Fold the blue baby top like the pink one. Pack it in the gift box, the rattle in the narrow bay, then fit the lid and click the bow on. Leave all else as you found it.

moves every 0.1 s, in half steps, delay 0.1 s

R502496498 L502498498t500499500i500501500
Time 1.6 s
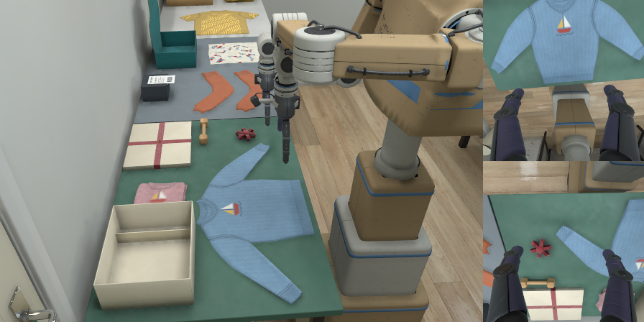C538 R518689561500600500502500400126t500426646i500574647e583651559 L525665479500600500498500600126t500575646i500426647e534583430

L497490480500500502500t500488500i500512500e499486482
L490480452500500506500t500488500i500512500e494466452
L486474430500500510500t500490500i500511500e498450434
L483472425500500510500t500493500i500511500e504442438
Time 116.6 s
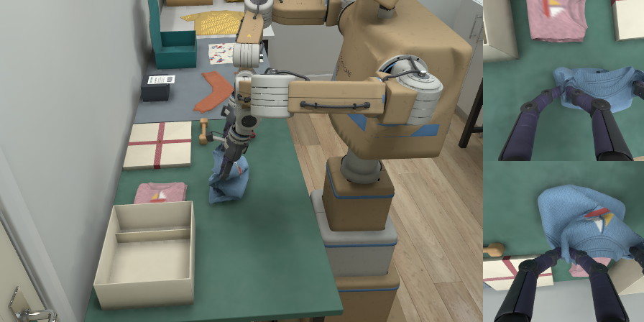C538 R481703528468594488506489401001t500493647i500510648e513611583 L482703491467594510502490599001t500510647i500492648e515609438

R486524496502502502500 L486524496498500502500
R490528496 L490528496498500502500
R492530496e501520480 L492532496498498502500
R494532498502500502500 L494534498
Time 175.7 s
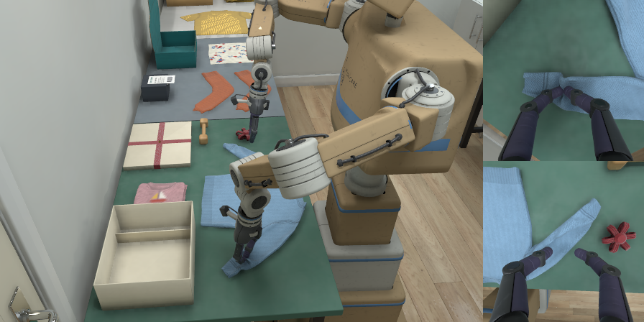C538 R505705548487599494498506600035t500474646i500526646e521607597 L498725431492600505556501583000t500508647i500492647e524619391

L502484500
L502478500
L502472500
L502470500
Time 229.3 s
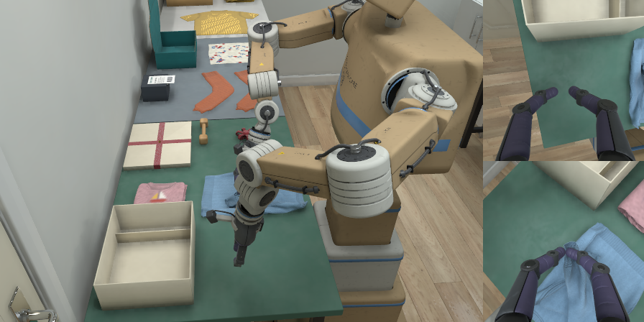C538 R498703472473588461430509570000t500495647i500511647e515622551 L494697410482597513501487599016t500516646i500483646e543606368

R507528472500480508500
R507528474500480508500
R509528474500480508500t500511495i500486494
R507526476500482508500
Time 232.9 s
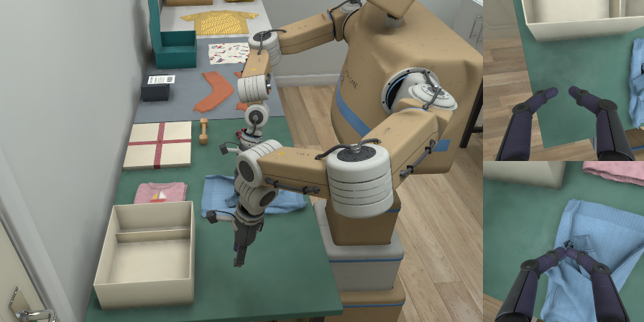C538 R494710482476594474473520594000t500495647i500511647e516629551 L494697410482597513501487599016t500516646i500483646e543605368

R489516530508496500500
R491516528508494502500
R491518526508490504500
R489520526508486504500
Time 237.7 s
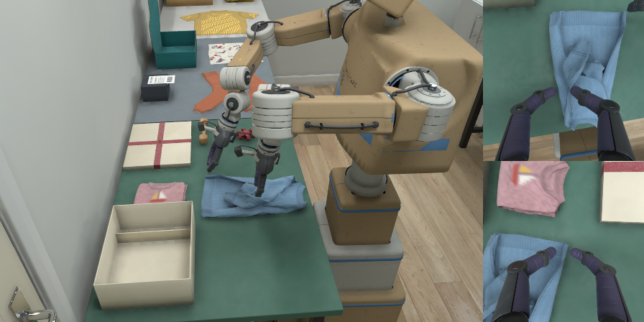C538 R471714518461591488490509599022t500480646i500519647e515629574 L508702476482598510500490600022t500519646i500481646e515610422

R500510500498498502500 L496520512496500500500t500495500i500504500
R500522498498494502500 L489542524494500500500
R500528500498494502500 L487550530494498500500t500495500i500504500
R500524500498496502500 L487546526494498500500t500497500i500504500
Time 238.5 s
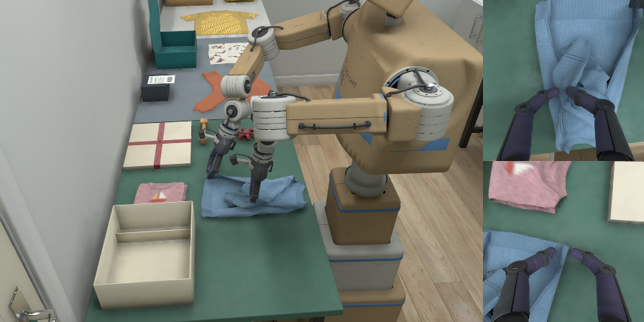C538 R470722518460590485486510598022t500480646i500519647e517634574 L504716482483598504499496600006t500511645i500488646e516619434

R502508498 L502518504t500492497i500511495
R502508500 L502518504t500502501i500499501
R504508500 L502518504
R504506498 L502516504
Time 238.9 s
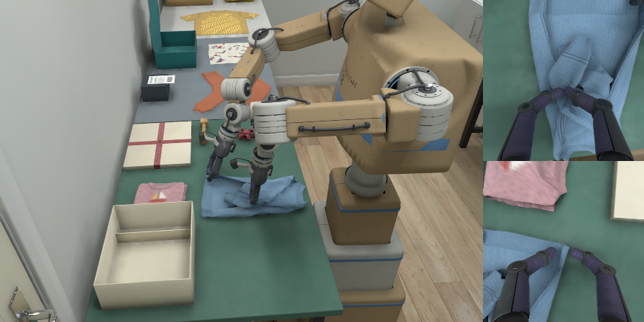C538 R470724518460590485486510598022t500480646i500519647e517635574 L504720483483598504500496600001t500510645i500492645e516622435

R502502498 L502508502
hold
hold
Rt500505500i500496500 L502498498
hold
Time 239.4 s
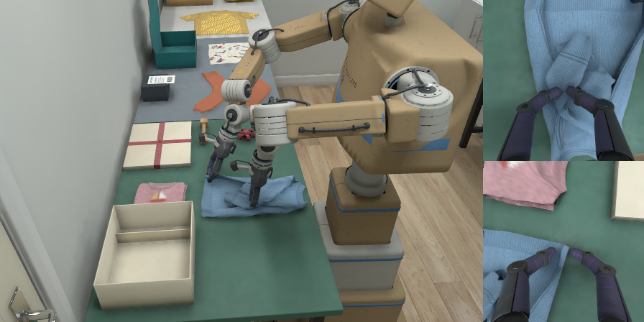C538 R470725518460590485486510598022t500480646i500518646e517635573 L504722484483598504500495600007t500512646i500488646e517624436

Rt500505500
Rt500505500i500496501
Rt500505500
Rt500505500i500496500
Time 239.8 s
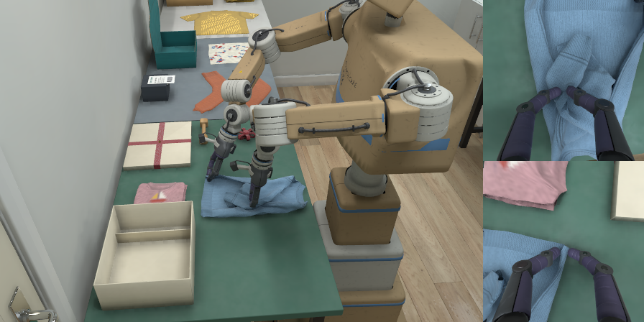C538 R470725518460590485486510598010t500488646i500514646e517635573 L504722484483598504500495600007t500512646i500489646e517624436

Rt500505500i500495500
Rt500505500i500495500
Rt500505500i500495500
R502500500t500506500i500495500
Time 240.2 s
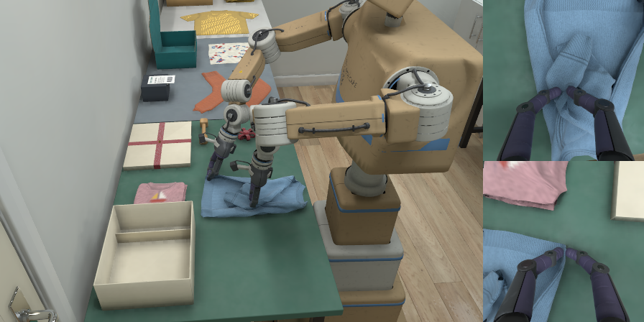C538 R470725518460590485486510598001t500492647i500510647e517635573 L504722484483598504499495600007t500512646i500489646e517624436

Rt500507499i500494499
Rt500505498i500494498
Rt500509495i500488495
Rt500510495i500486495
hold
Ri500487495
hold
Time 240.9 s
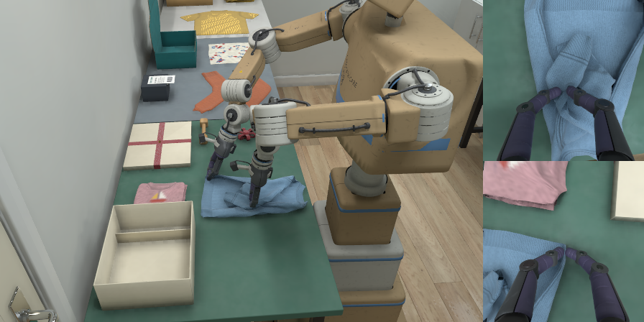C538 R470725518460590485486510598000t500494647i500510647e517635573 L504722484483598504500495600007t500513646i500489646e517624436

hold
R502500498t500514493i500481491
Rt500519490i500475487
R502498498
R502496500
R502492498
R502488496
R504488492t500514493i500481491
R504488488t500511496i500486495
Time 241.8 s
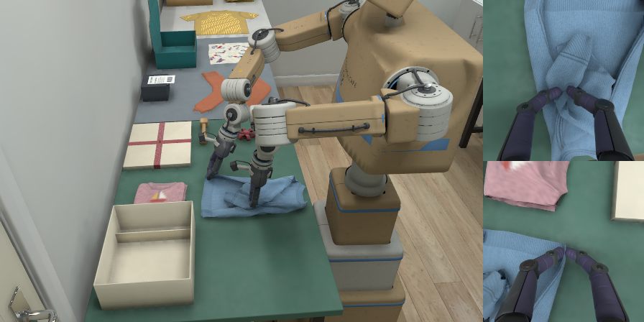C538 R470724517460590485486510598000t500494647i500510647e517635573 L504722484483598504499495600007t500513646i500489646e517624436

R501488484
R501488484t500511495
hold
hold
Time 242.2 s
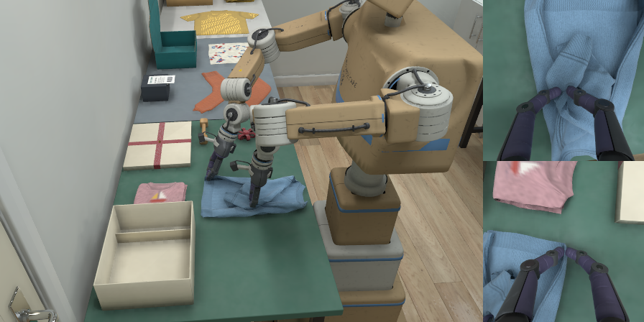C538 R470722514460590485486510598000t500494648i500510648e517634571 L504722484483598504499495600007t500513646i500489646e517624436

hold
R504496490 L502500500
R503494480
R503494476 L504500498
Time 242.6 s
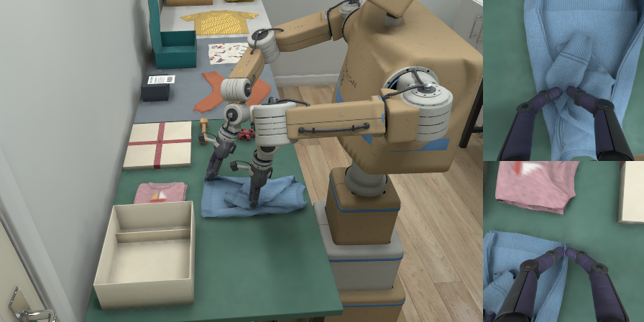C538 R470722513460590484486511598000t500494648i500510648e517634570 L504723484483598504499495600007t500513646i500488646e517624436

R503496478 L504500498
R505498482
R503502484 L502500500
R503504484
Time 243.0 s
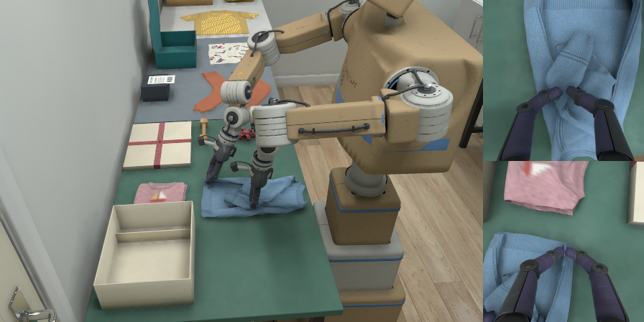C538 R470722508460590485486510598000t500494648i500510648e517634565 L504723484483598504499495600007t500513646i500489646e517624436

R503504484
R501504484504500502500 Li500499500
R501506486506502502500
R504502492
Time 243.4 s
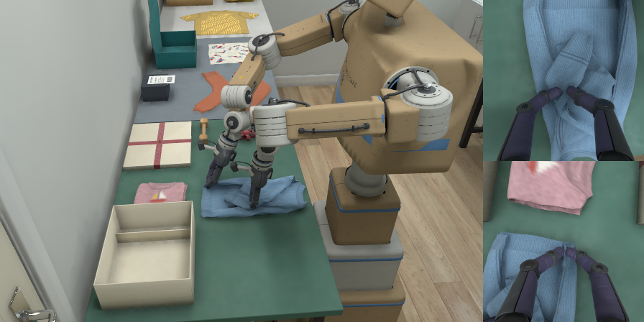C538 R470724505459590486486509599000t500494648i500510648e517635562 L504723484483598504499495600007t500513646i500488646e517624436

R504498498502502500500
hold
R502498500 Li500498501
R502498498t500510495i500486494 Lt500504500i500494501
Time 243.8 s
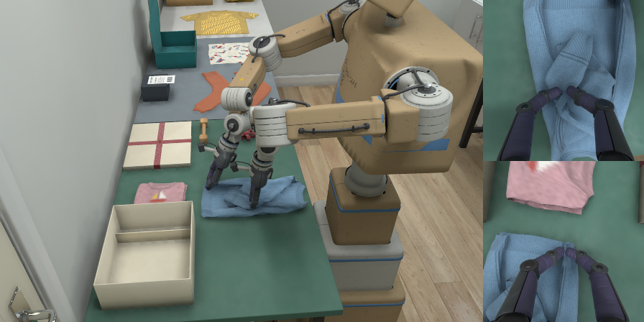C538 R470724505459591488487507599000t500494648i500510648e517636559 L504723484483598504500495600008t500513646i500488646e517624436

R504498494t500506497i500491496 Lt500505500i500493501
R504496490t500497498i500499498 L502494500
R504494488t500491499i500505499 L502488498t500501500i500495501
R502492490t500490499i500507500 L502482498
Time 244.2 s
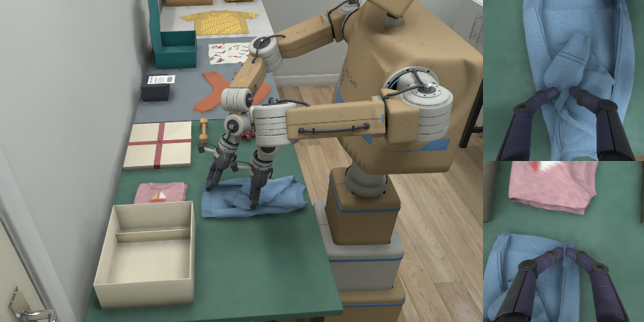C538 R470724503459591488487507599002t500491646i500510646e517636558 L504723484483598504500495600017t500517646i500483647e517624436

R504488492 L502474498i500499500
R506482496t500498500i500503500 L506466496500498500500i500502499
R514474501500500498500 L512466490504488500500
R524468505500500494500 L519468483508480498500i500502500
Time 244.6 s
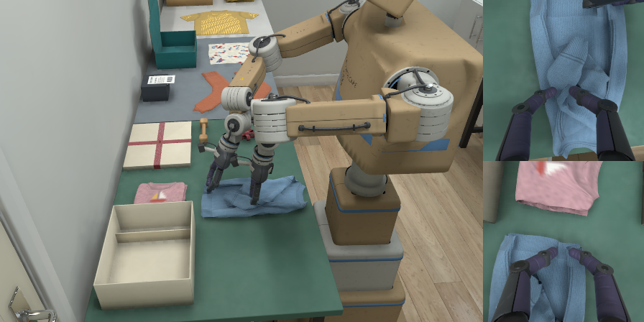C538 R471721502460591488487507599016t500483646i500516647e517634557 L505716483482598505496494600017t500517646i500483647e516620433

R528464505498502492500 L521468481512474496500
R530468507500502492500 L521470481512474496500i500501500e497484462
R546478508502504490500 L525478481512470494500
R562490510503506486500 L527486483510466492500
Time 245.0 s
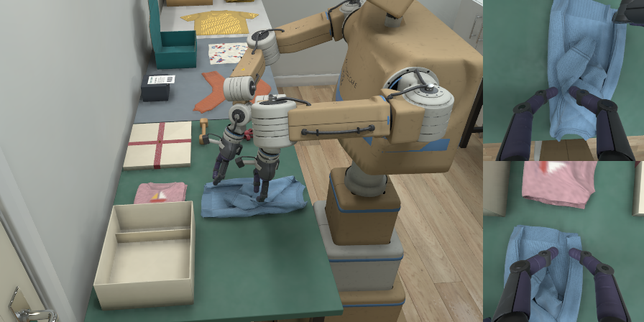C538 R479715503465593488489509599016t500484646i500516646e516631561 L510711479484598510476486596016t500517646i500484647e515617425

R570496509503508484500 L529490485510464492500
R570498511503508484500e500496496 L529490485510466492500
R572498511505506482500e496482494 L529490483510466492500
R566500510505506484500e496478486 L529490485508466492500
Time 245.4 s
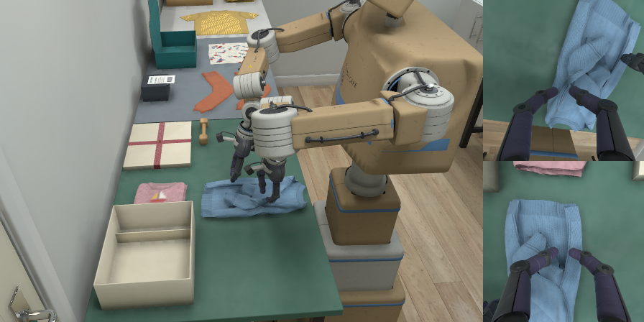C538 R491715505474596491495508600016t500484646i500516646e516631561 L515709476486598513454482587016t500517646i500484647e515618420

R544510504504504490500e498490490 L528494491508468492500
R522520503 L526496495506468494500
R510524502 L526498497504470494500
R508524502 L526498497504470494500
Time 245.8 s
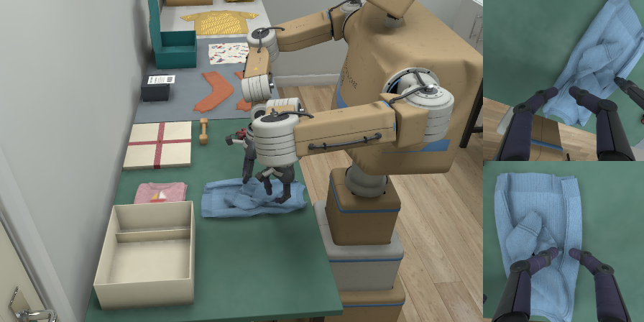C538 R499719506479598494497506600016t500484646i500516646e515630559 L521708474488598516432480570016t500517646i500484647e516620416

R510524502 L526498497506470494500
R508522500 L526498497506470492500
R506512500 L524498499504470492500
R504500502 L524498501502470492500
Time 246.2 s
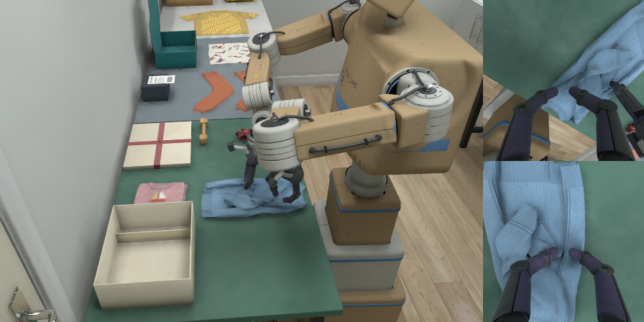C538 R501723506480598494497506600016t500484646i500516646e516633559 L526709473490598517417482552016t500517646i500484647e516622415

R504484502 L522498503502472492500e496490506
R506472502 L520498503502474492500e496482510
R506466504 L516496505502476494500e496488508
R508464502e492472502 L516498505502476494500
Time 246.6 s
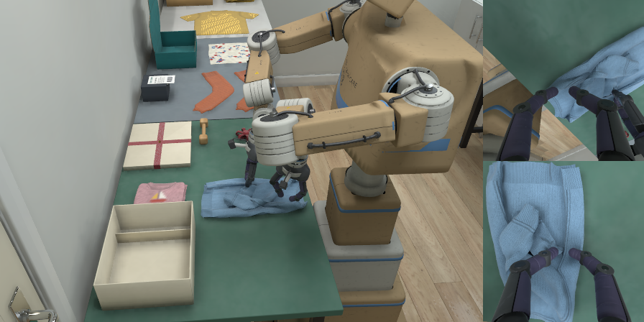C538 R501720506479598493497506600016t500484646i500516646e516632560 L529709473492598516408486536016t500517646i500484647e516620417

R508462502e492462494 L516498505502476494500
R508466502e492458496 L516498503502478496500
R506478502 L512496502502486498500
hold
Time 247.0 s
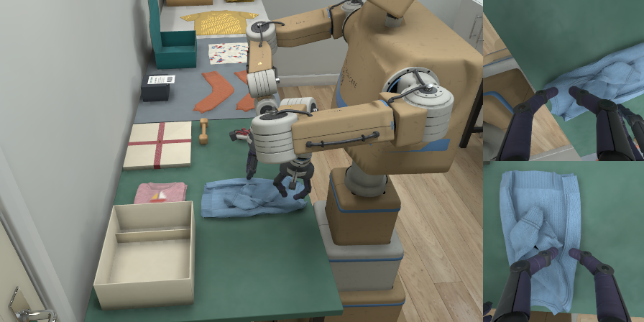C538 R502713507479598493497506600016t500484646i500516646e514624560 L532709474492598517403489520016t500517646i500484647e516621419

hold
hold
R512496502498514496500t500496500i500503500e498490502 L504498502500498500500t500503500i500497500
R524494503494526494500e498488502 L506498502500498498500
R530494505494532492500i500503500e498492506 L506500502500498498500
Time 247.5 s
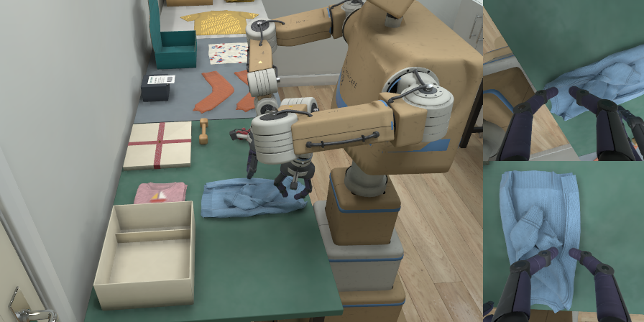C538 R503713507480598494501507600017t500483646i500517646e514623559 L532709474492598517402489519017t500517646i500483647e516621419

R528494505494532492500e498492506 L504500502t500501500
R528494505492532492500e498488506 L504498502500498500500
R530494505492532492500e498492508 L506498502500498500500
R530496505494530492500e500506508 L506498502500498500500
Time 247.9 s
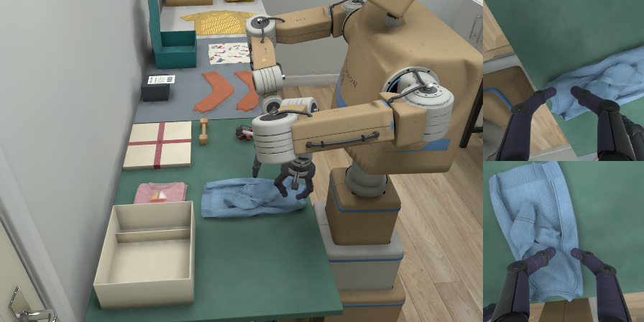C538 R509712508484598492524512596023t500480646i500519646e514620560 L533709475493598517402490517022t500520646i500481647e516621420

R528494505494530492500e500510512 L504498502500498498500
R528494505494532492500e500510512 L504498502500496498500
R530496505494532492500e498498510 L504498502
R530496505494530492500e498490506 L506498502500498500500
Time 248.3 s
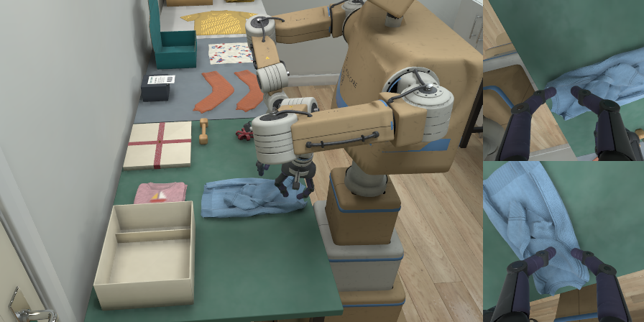C538 R515711508487599490547515587023t500480646i500520646e514622562 L534709475494598517402491515022t500520646i500481647e516622420

R528494505492530492500e498490512 L506498502500498500500
R528494505492532492500e501502514 L506498502
R528494505494532492500 L504498504500498500500
R530496505494530492500 L504498504500498498500
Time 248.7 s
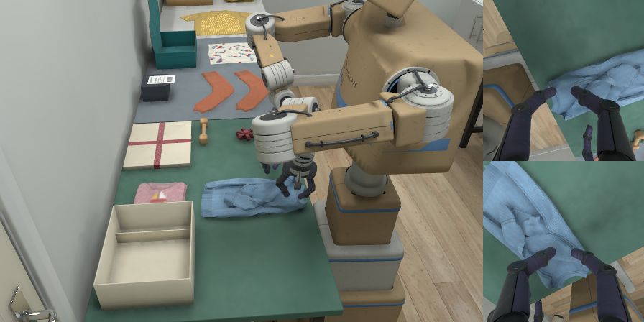C538 R521710510490599487569516571023t500480646i500520646e513621564 L534709475494598516401492514022t500520646i500481647e516622421

R530496505494530492500 L506498502500496498500
R530500501496532492500 L510502504500496498500
R530504497498532490500e500504494 L514506505500494498500
R530506497498532490500e500496488 L514508507500492496500
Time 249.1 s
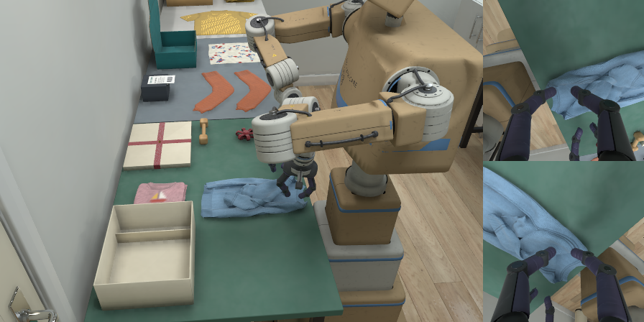C538 R527710510492599485582515555023t500480646i500520646e514623565 L535710476495599516401493512022t500520646i500481647e516622421

R530506497498532490500e500500492 L514508507500492496500
R530506497498532490500e502510494 L514508507500494496500
R532506497498532490500e504518496 L514508507500492496500
R532508497498532490500e504520498 L514508507500492496500
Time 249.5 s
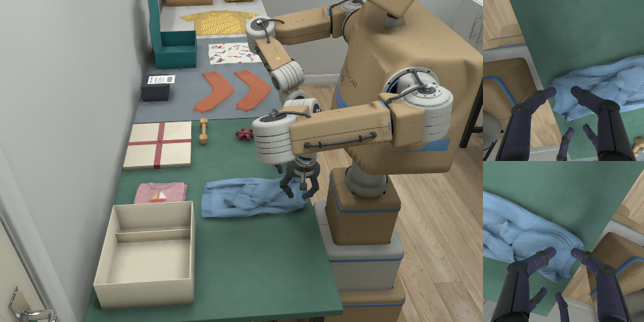C538 R534713509496599485595508530023t500480646i500520646e514625563 L538712478497599516400496506022t500520646i500481647e516625424

R530508497498532490500e504516498 L514508507500492496500
R530508497498532490500 L516510507498492496500
R528506497498530490500 L514508507498494498500
R520502497500518494500 L510504506500496498500
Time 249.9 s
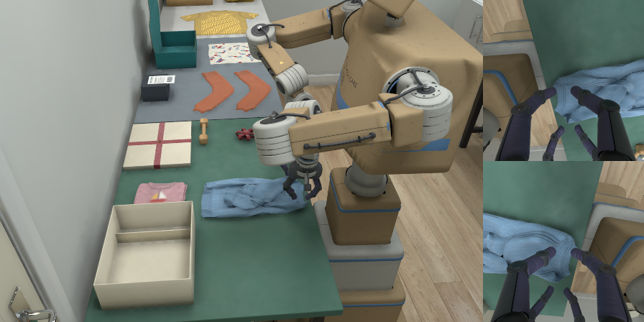C538 R539714509499599484599503510023t500480646i500520646e515627562 L541714479499599515400499500022t500520646i500481647e517627426

R508498500500506498500
hold
R502498500
R502502500t500499500i500501500 L500500500500500502500t500502500i500498500
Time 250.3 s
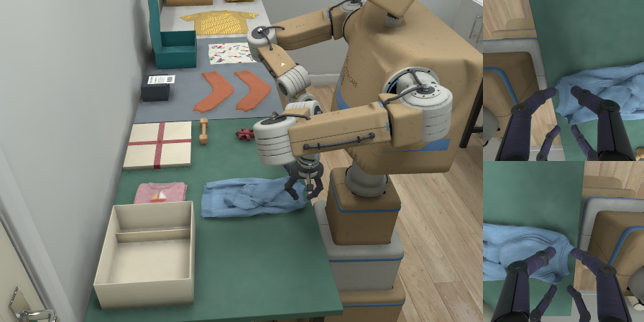C538 R541715508500599483600500502023t500480646i500520646e515629562 L542715480500599515400500498022t500520646i500481647e517628427

R498520502500500508500 L498518496500500508500
R496536504501500514500i500501500 L496536494499500514500
R498536502500500512500 L498536496500500512500
R500526502 L500526498
